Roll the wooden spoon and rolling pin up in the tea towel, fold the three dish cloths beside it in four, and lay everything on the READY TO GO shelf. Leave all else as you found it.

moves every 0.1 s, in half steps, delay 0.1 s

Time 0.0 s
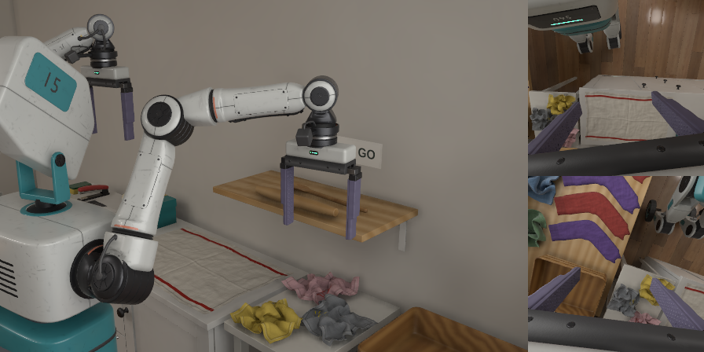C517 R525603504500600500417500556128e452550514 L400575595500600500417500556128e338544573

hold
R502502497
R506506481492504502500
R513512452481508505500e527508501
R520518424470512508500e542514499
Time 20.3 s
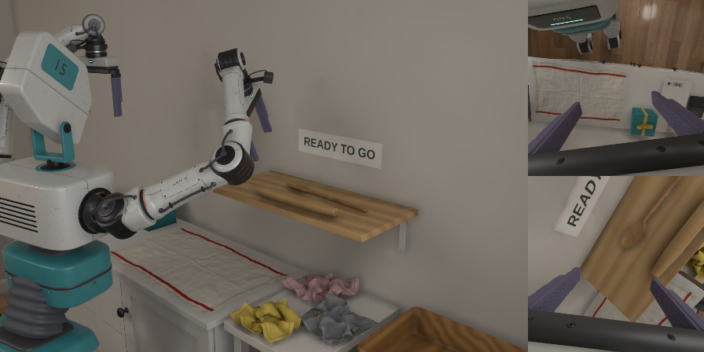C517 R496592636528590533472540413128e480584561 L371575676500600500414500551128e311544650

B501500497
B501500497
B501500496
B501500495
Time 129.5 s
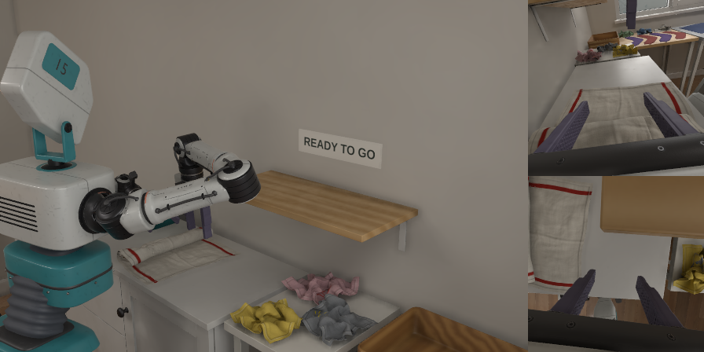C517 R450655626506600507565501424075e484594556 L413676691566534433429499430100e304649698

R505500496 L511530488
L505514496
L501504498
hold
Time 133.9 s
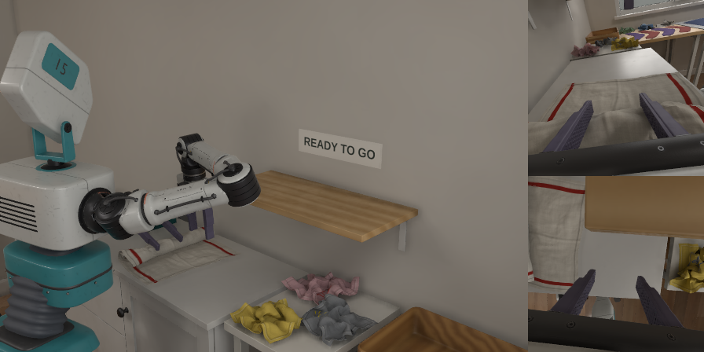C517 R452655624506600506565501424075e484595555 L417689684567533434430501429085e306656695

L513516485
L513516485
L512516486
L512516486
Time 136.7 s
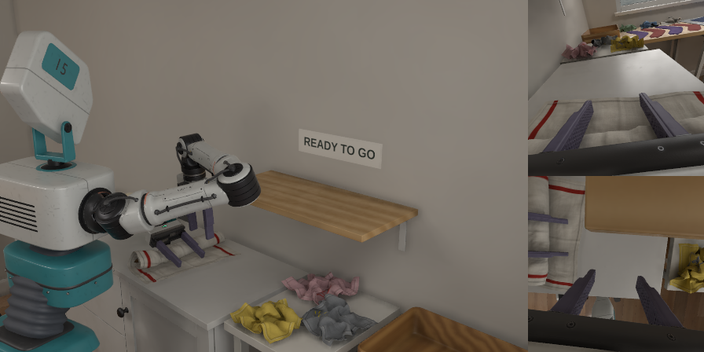C517 R452655624506600506565501424075e484595555 L438694664567534434430501429085e321661690

hold
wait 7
L500500500500500500500
L502494497
L506488494498500499500
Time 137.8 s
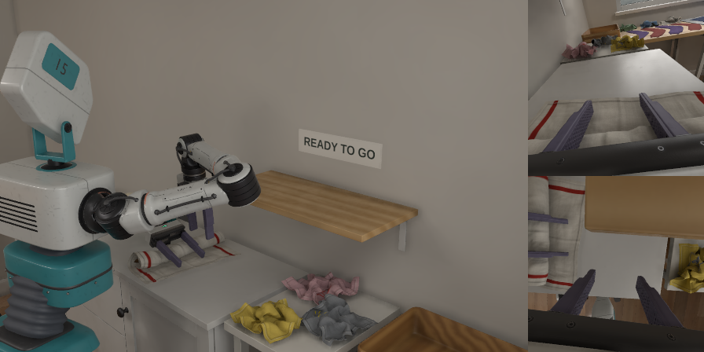C517 R452655624506600506565501424075e484595555 L438694664567535434430501429085e320661690

L508478491
L507468492498502499500
L502466501
L495468509
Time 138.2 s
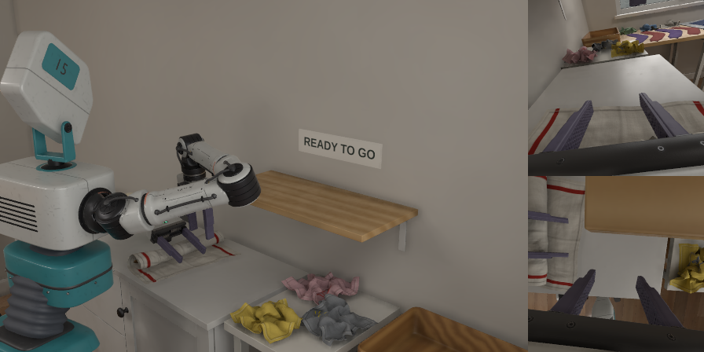C517 R452655624506600506565501424075e484595555 L439689662567534433429500429085e321659691

L484470523
L476472534
L470476540
L469482542
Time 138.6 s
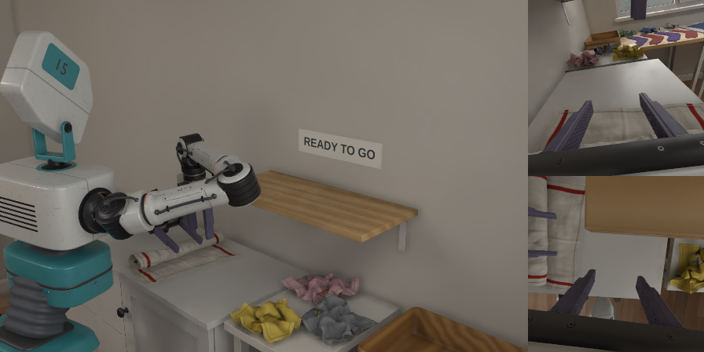C517 R452655624506600506565501424075e484595555 L435683668567534433429500429085e318656694

L473494535
L478504527
L483520518
L488532514
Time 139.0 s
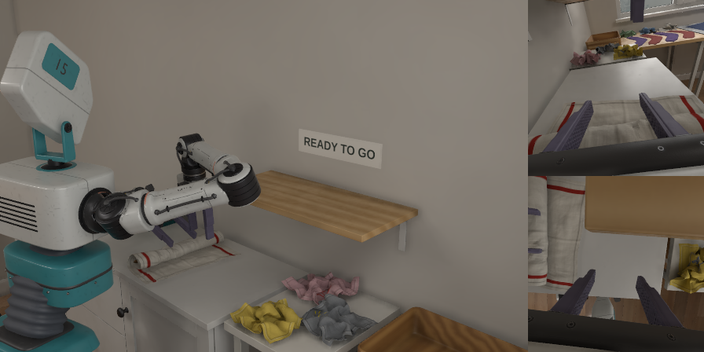C517 R452655624506600506565501424075e484595555 L430682675567534433429500429085e314655695

L491532508
L494524503
L498512503
L499504502
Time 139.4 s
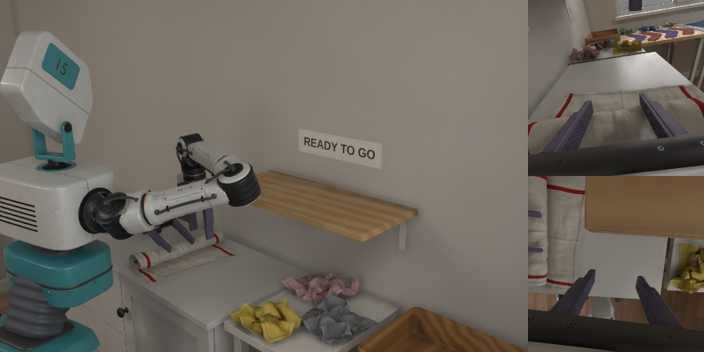C517 R452655624506600506565501424075e484595555 L428688677566534433429500429085e314657694

L500500500
hold
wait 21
L500502500
L499504502
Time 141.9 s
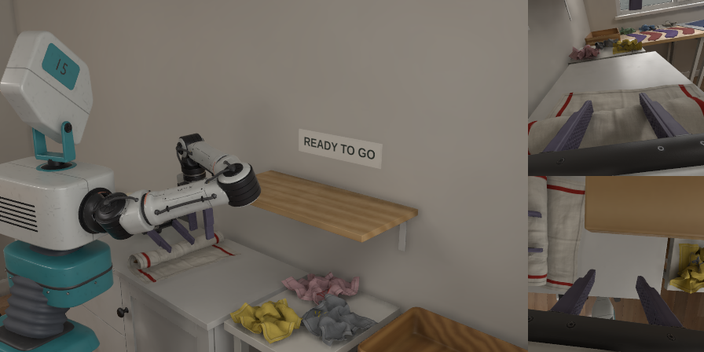C517 R452655624506600506565501424075e484595555 L428688677566534433429500429085e314657694

L499506502
L499506502
L499506502
L499506502
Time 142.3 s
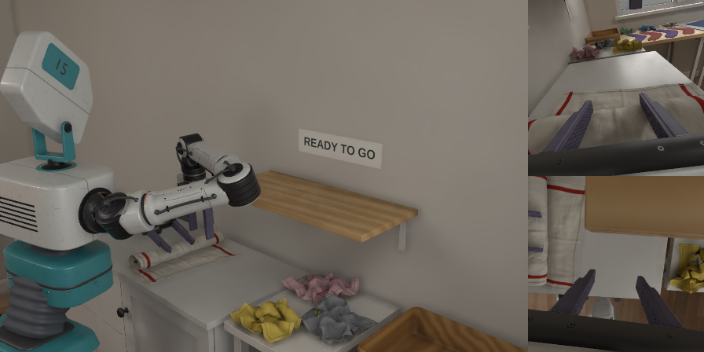C517 R452655624506600506565501424075e484595555 L428689677567533433429500429085e314657694

hold
L497506501
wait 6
L500508500
L506508494
L510510490
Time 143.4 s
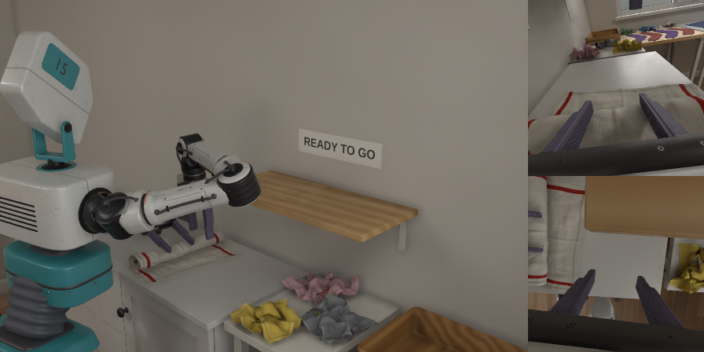C517 R452655624506600506565501424075e484595555 L428689677567533433429500429085e314657693

L514512487
L512512486
L512512486
L512514486
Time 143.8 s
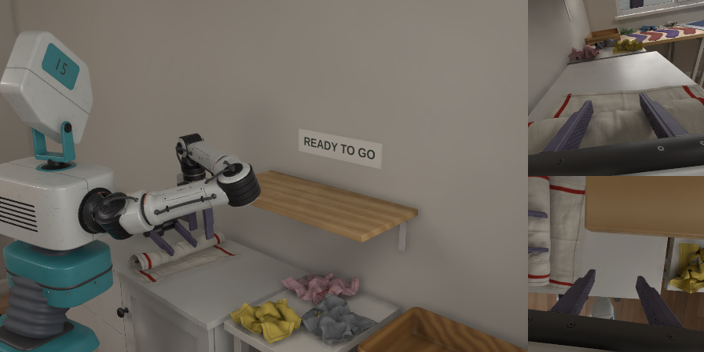C517 R452655624506600506565501424075e484595555 L431689674567533433429500429085e316658693

L512516486499500502500
L512516486
L512516486
L513516485
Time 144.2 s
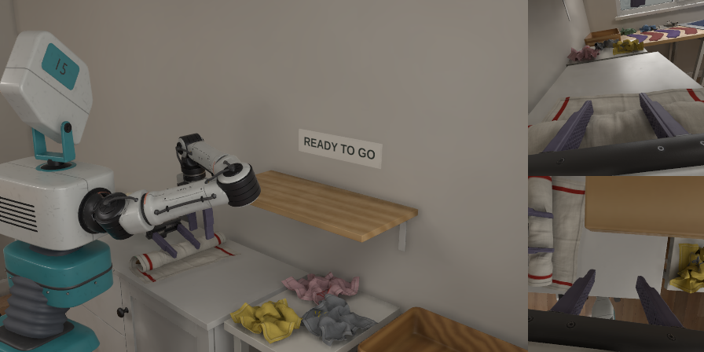C517 R452655624506600506565501424075e484595555 L434690671567533433429501429085e318659692

L513516485
L512516486
L510516487
L510516487
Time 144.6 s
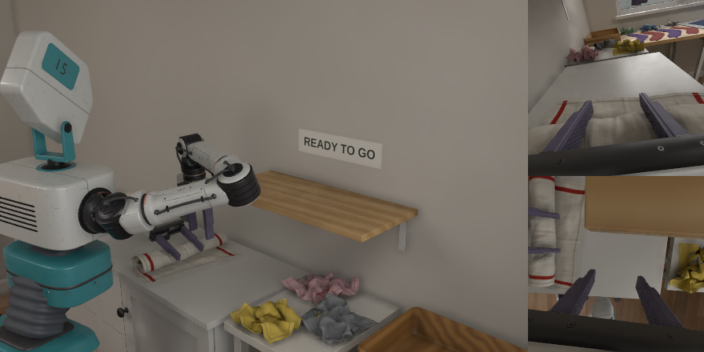C517 R452655624506600506565501424075e484595555 L437691668567533433429501429085e321659691

L512516486
L512516486
L512516486
L511516485
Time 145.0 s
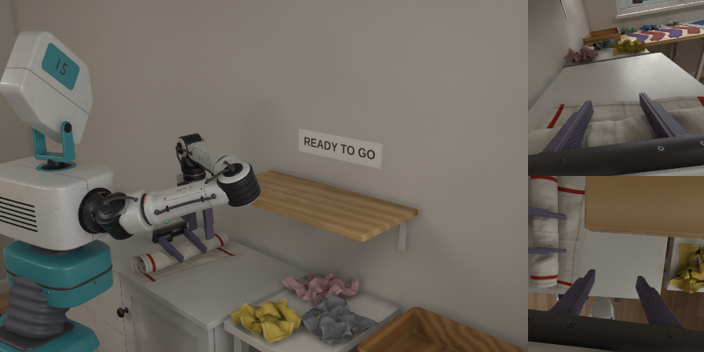C517 R452655624506600506565501424075e484595555 L440691665567533433429500430085e323660690

L511514485
L512514486
L512514486
L513514485
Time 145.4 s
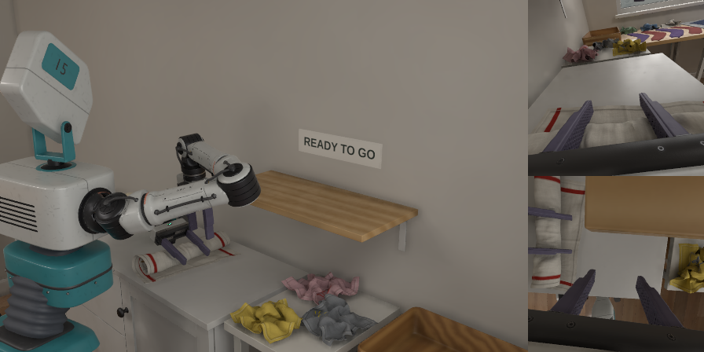C517 R452655624506600506565501424075e484595555 L443692662566534433429500429085e326660689

L512514486
L512514486
L512514486
L512514486
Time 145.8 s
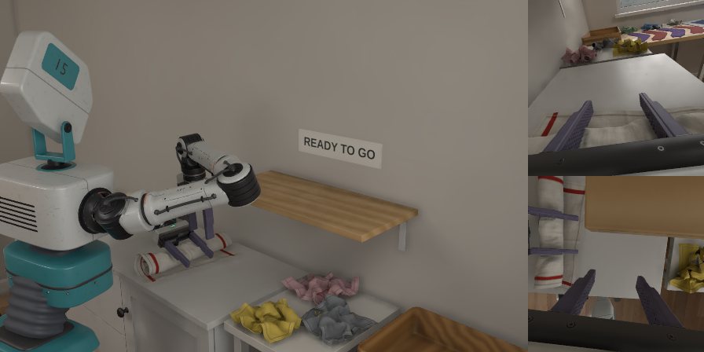C517 R452655624506600506565501424075e484595555 L446693659566534433429500429085e328661688

L511514485
L511514485
L512514486
L512514486
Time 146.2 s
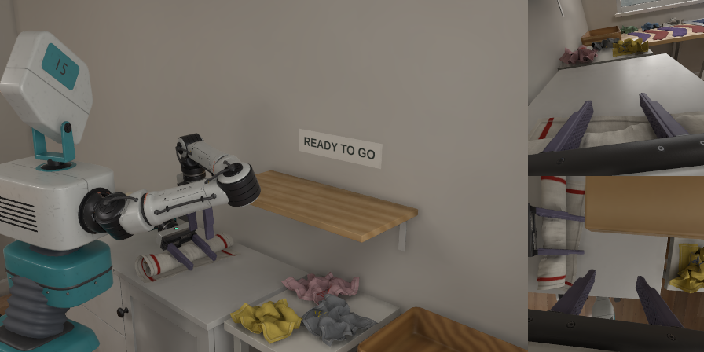C517 R452655624506600506565501424075e484595555 L449694656566534433429501429085e331661687

L512512486
L509512489
L504510493
hold
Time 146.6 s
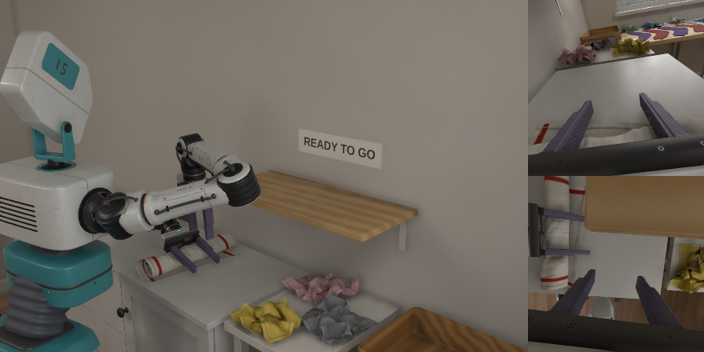C517 R452655624506600506565501424075e484595555 L451695653566534434429501429085e333662686

hold
hold
hold
hold
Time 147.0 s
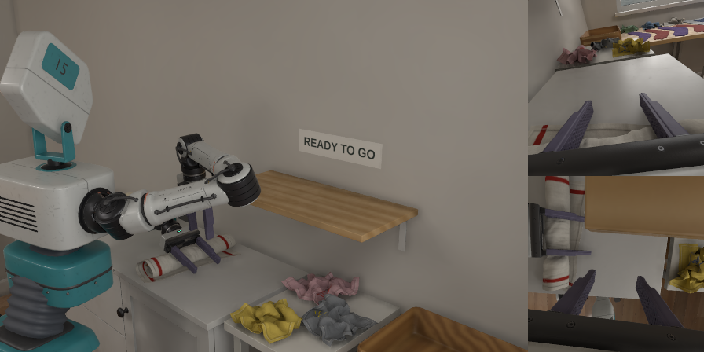C517 R452655624506600506565501424075e484595555 L452695653566534434429501429085e334662685

hold
hold
hold
hold
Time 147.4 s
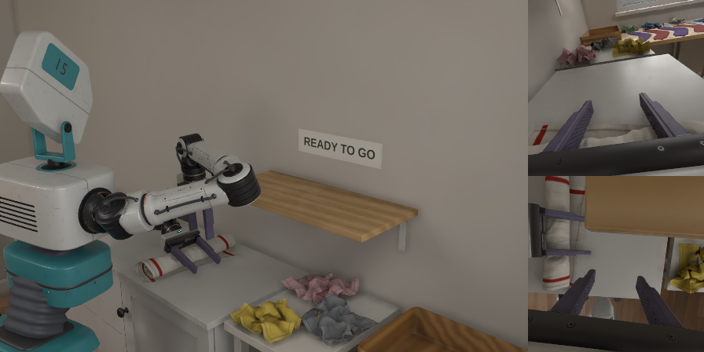C517 R452655624506600506565501424075e484595555 L452695653566534434429500429085e334662685

hold
L503496499
L505492496
L507480492
L507470492
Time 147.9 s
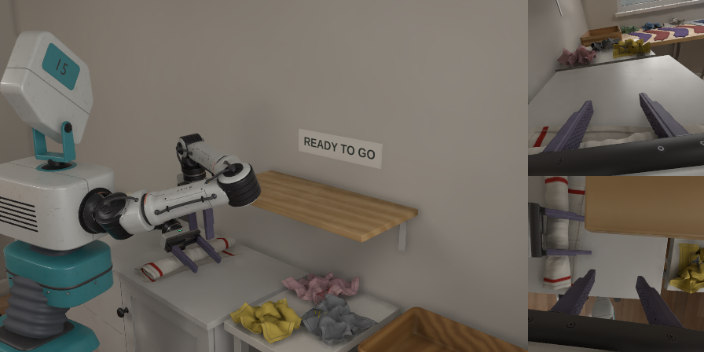C517 R452655624506600506565501424075e484595555 L453693652566534433429500429085e334661686

L500466500
L491466508
L481468521
L471470530
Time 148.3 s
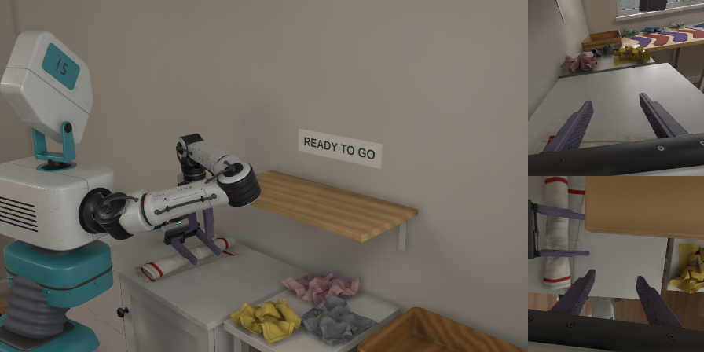C517 R452655624506600506565501424075e484595555 L452686653567534433429500429085e333659688

L465476537499500502500
L463482536
L469492531
L474504525
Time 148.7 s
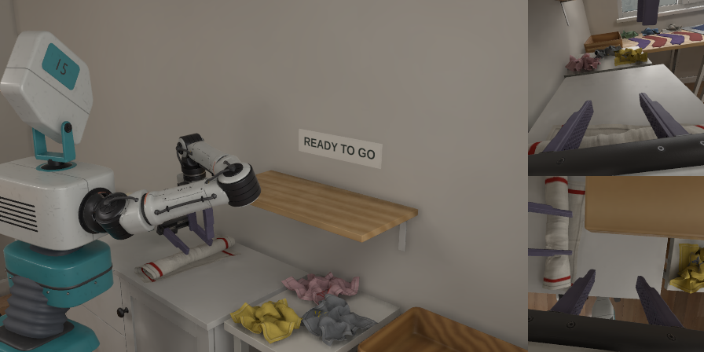C517 R452655624506600506565501424075e484595555 L444681661566534433429499429085e326656692

L481520517
L486532513
L491532508
L494524506
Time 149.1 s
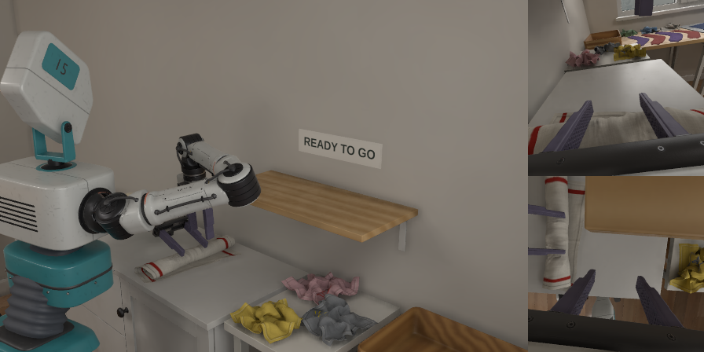C517 R452655624506600506565501424075e484595555 L441686665566534433429499429085e323658692

L496514502
hold
L500502500500500500500
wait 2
L500504500
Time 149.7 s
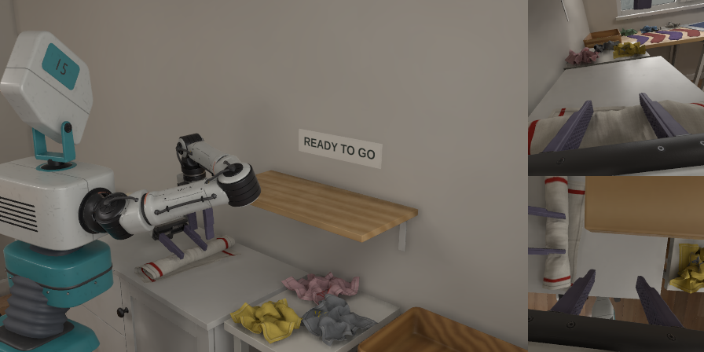C517 R452655624506600506565501424075e484595555 L440688665566533433429499429085e323659691

hold
hold
L499504502
L499506502
hold
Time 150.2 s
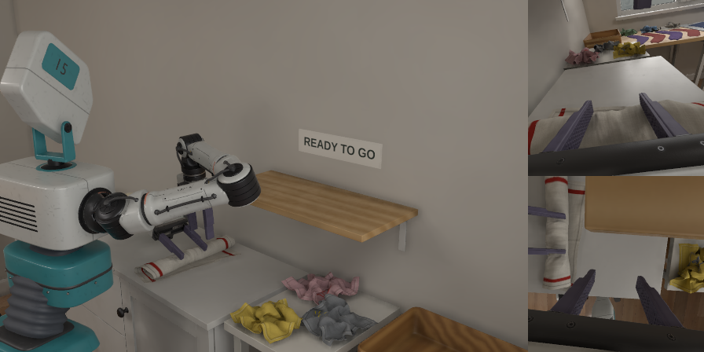C517 R452655624506600506565501424075e484595555 L440688665566533433429500429085e323659691

hold
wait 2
L501506498
L507508492
L511510488
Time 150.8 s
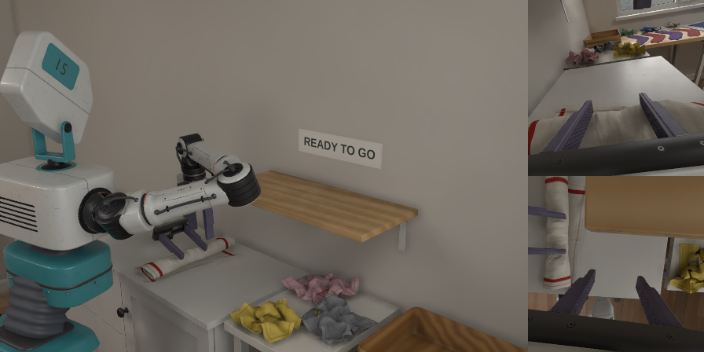C517 R452655624506600506565501424075e484595555 L440688665567533433429500429085e323659691

L512510486
L512512486
L513512489
L513512489
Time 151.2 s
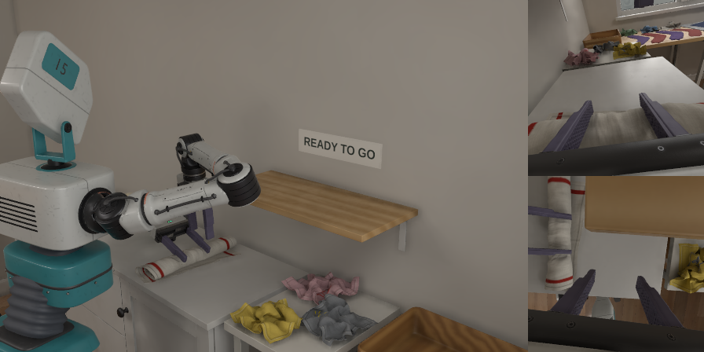C517 R452655624506600506565501424075e484595555 L443689662567533433429500429085e325660690

L512514486
L512514486
L511514488
L511514488
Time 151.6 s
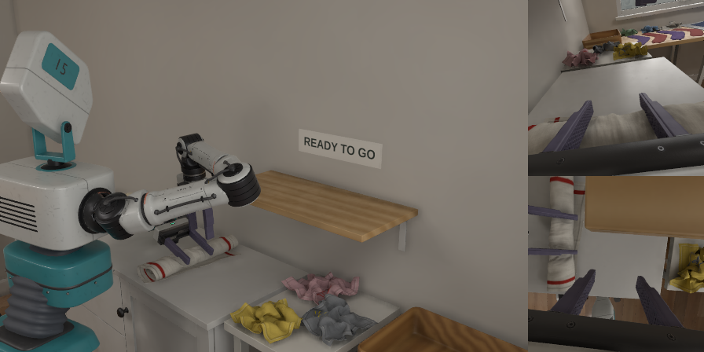C517 R452655624506600506565501424075e484595555 L446690659567533433429500429085e328660689

L514514487
L514516487
L512514486
L512514484
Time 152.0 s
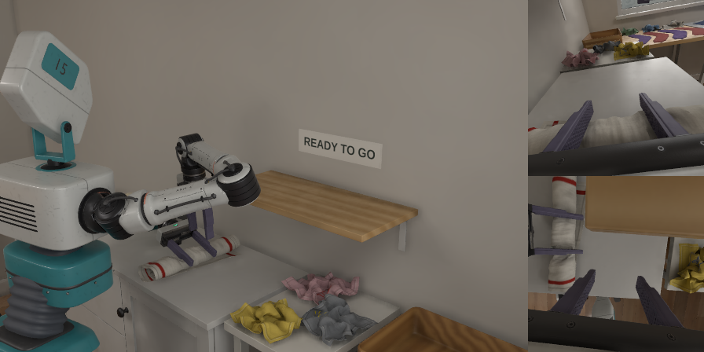C517 R452655624506600506565501424075e484595555 L449690657567534434429501429085e330661688

L514514483
L515514481
L513514482
L513514482
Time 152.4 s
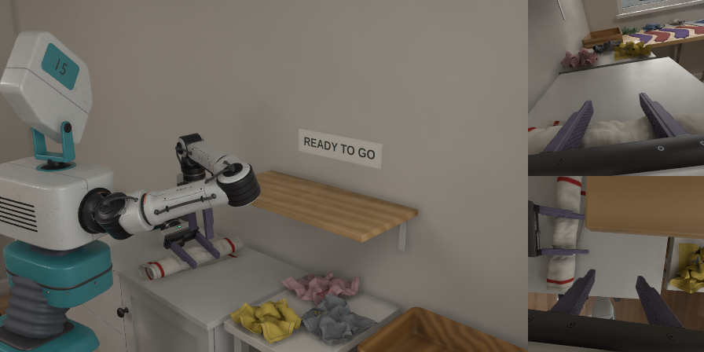C517 R452655624506600506565501424075e484595555 L452691654567534434430501429085e332661687

L513514482
L513512482
L514512483
L514512483
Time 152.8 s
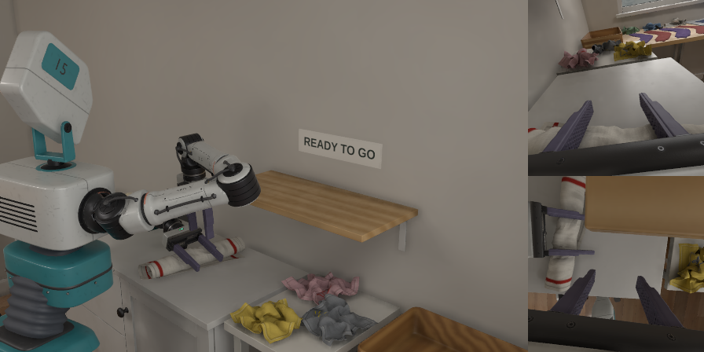C517 R452655624506600506565501424075e484595555 L455692651567534434430501429085e335661685

L513512482
L513510482
L513510482
L513510485
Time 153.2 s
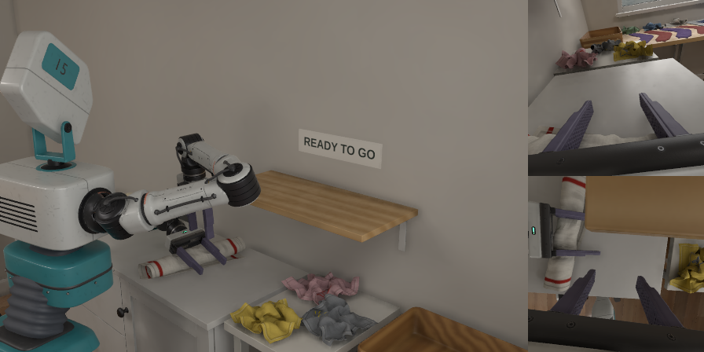C517 R452655624506600506565501424075e484595555 L457693648567534434429500429085e338662683

L513510485
L513510485
L513512485
R502502501 L514512483
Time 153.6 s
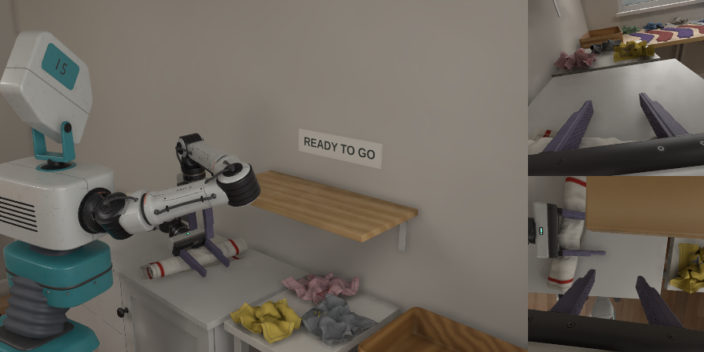C517 R452655624506600506565501424075e484595555 L460694645567534434430501429085e341662682

L513514482
L509512484
hold
hold
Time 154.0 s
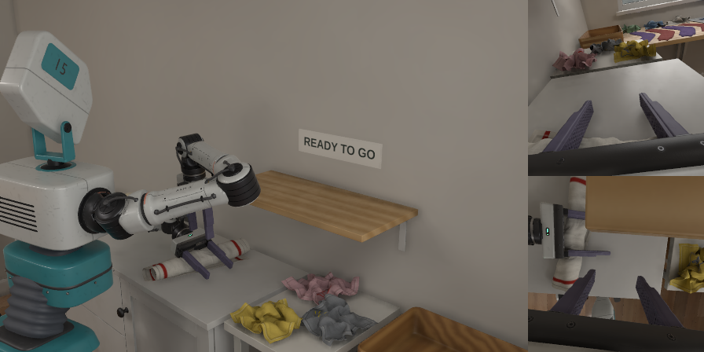C517 R452655624506600506565501424075e484595555 L463694643567535434430502429085e343661680

hold
hold
hold
hold
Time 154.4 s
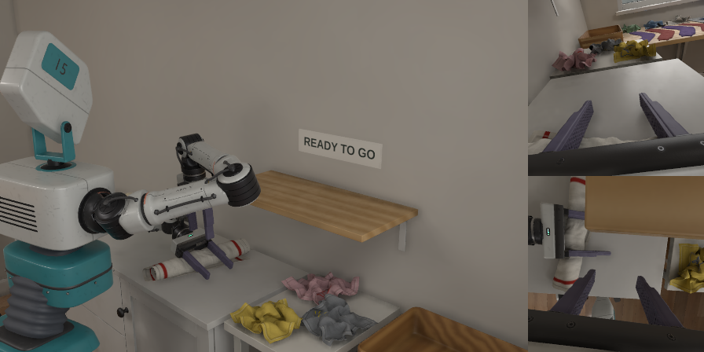C517 R452655624506600506565501424075e484595555 L463694643567535434429502429085e344661680

hold
hold
hold
hold
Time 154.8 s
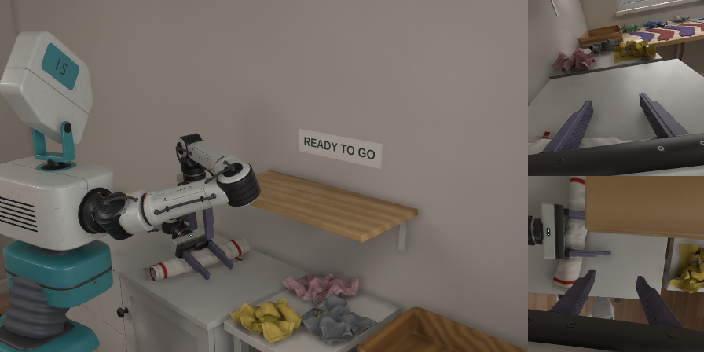C517 R452655624506600506565501424075e484595555 L463694643567535434429502429085e344661680

L504498493
L508486491492500502500
L509470489
L505456496493500500500
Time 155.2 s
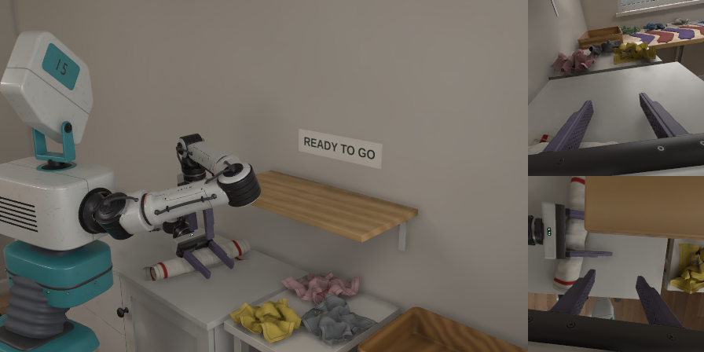C517 R452655625506600506565501424075e484595555 L464693641566534433429499429085e344661680

L489456512
L472464528
L455472546
L445476556
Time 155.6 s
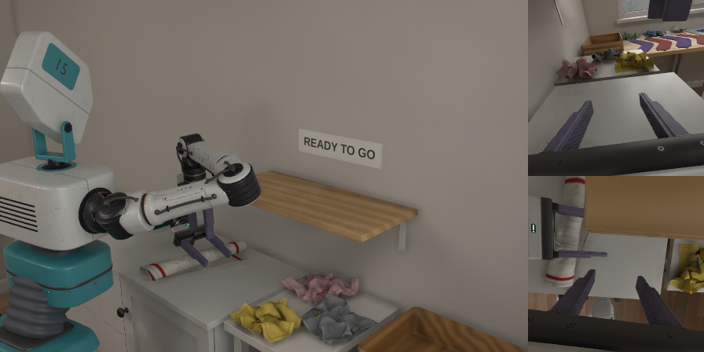C517 R452655625506600506565501424075e484595555 L460684645566533433429497429085e342658684

L441478559
L442476557
L444476553501500503500
L449474549502500508500
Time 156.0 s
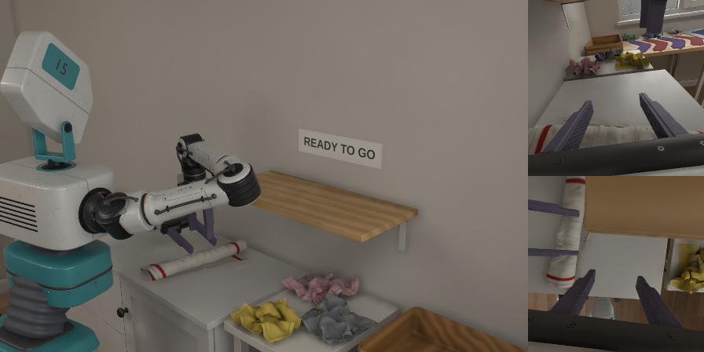C517 R452655625506600506565501424075e484595555 L447679658566533433430497429085e330656691

L450474547501500510500
L450476547501498510500
L450476547501498510500
L450474547501498510500
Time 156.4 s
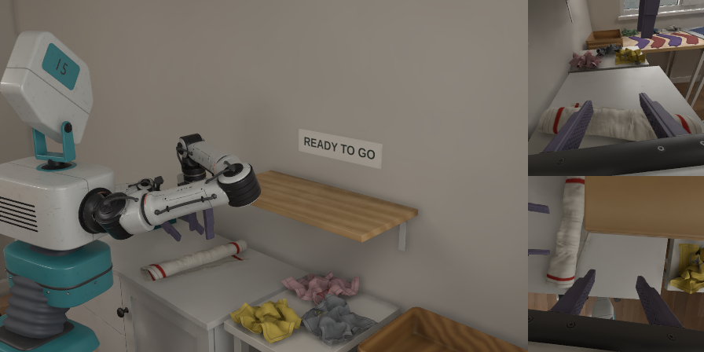C517 R452655625506600506565501424075e484595555 L436673669565539435431493428085e320651696

L450476547504498509500
L449476545504498509500
L447474544501500510500
L446474545501500510500
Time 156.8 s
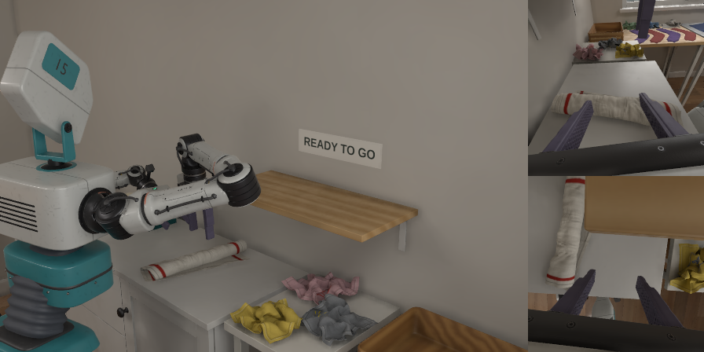C517 R452655624506600506565501424075e484595555 L425668679563545437433490426085e312645700

L448476546501498510500
L447476544501498510500
L447474544504498509500
L447476544504498509500e471468506
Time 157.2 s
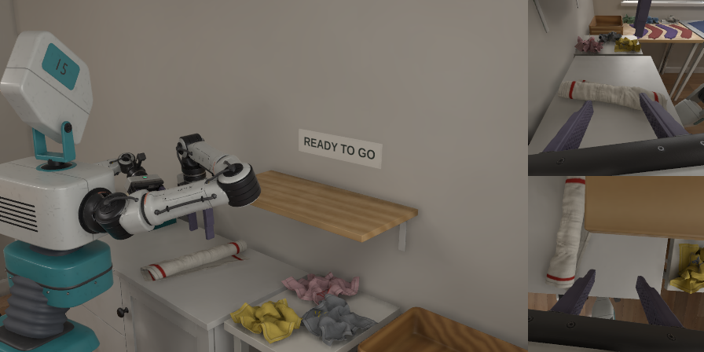C517 R452655625506600506565501424075e484595555 L414662689560550438435486425085e305639702

L452478539502498508500e476472505
L458482534500500507500e482476503
L467486525500500507500e489482503
L478490518
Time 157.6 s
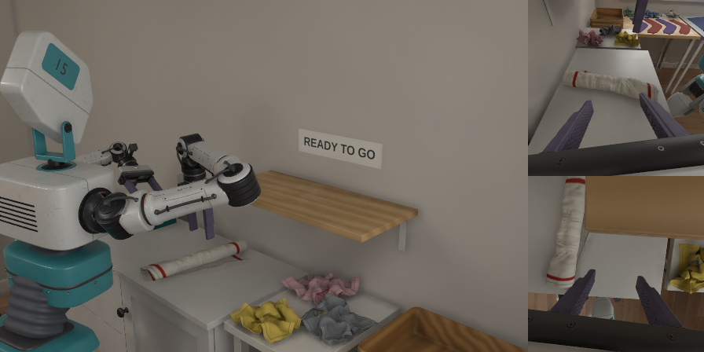C517 R452655624506600506565501424075e484595555 L404658697558555440437484424085e299633703

L491494508
hold
hold
hold
R490502517502500497513
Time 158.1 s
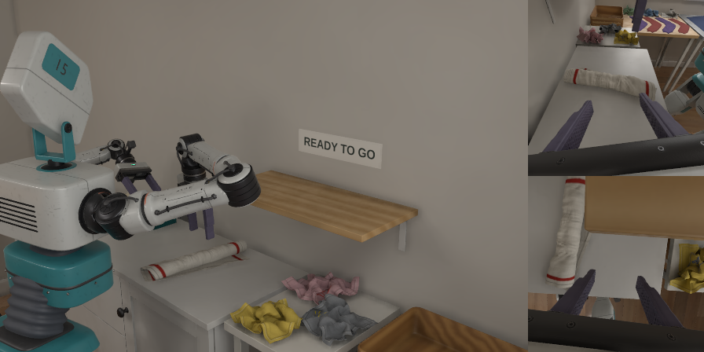C517 R452655625506600506565501424075e484595555 L402656699558555440437483424085e298632703

R479506536503502495500
R470512557504502493500 L499502502
R468518569505502491500
R468524572506502490500
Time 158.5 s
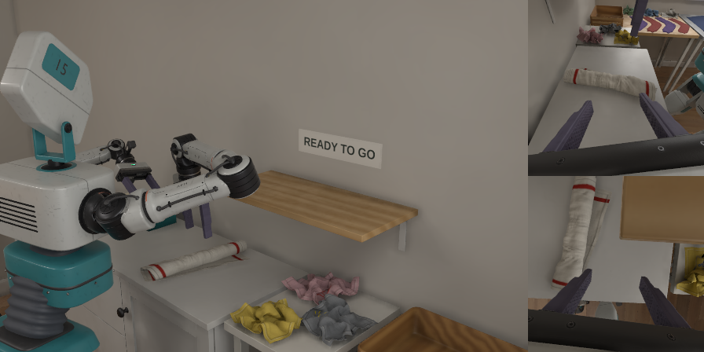C517 R448656632510599508564500423088e483592564 L402657699558556440437483424085e298632703

R469528570507504488500e478476587
R476532567507504488500e474482582
R480536563506502490500e473492575
R487542559506502490500
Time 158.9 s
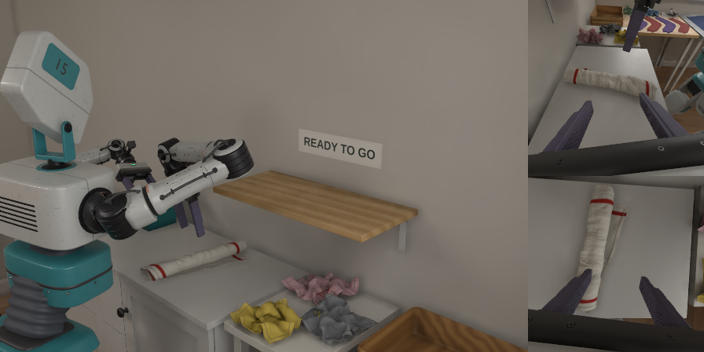C517 R442662647519598511562497421088e478587584 L402657699558556440437483424085e298632703

R491548557504504489500
R493554553502504488500
R496560551502502488500
R501554539503502490500
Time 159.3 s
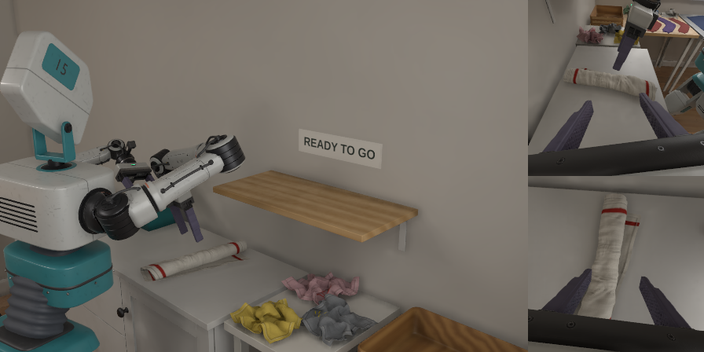C517 R440673660528595512559493420088e472589600 L402657699557556440437483424085e298632703

R501540526501502494500
R501520514
hold
R500500500
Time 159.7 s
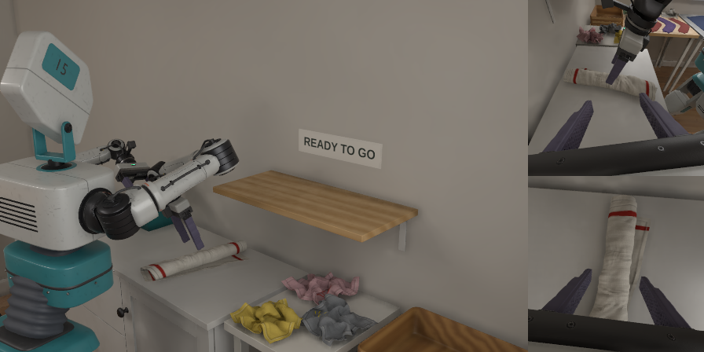C517 R440682666533594512558491419088e468593609 L402657699557556440437483424085e298632703

hold
R500500500
R503506499
R504514500
